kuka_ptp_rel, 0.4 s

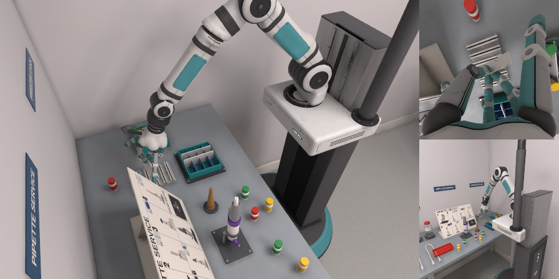R joints 7 36 106 1 19 156, 656 -66 108, 32 -3 -95, -91 -30 -29, 2, tips 0 -7 146, 97 -31 142, 6 7 146, -6 7 148, -95 -31 143. Torso joints 712. Base. Camera 730 696 947, -27 -65 -71, -92 39 0

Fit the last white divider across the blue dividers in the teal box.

PTP_REL {A1 -0.68, A2 -9.78, A3 20.52, A4 -4.06, A5 -23.42, A6 -19.04}
GRIP(0.0)
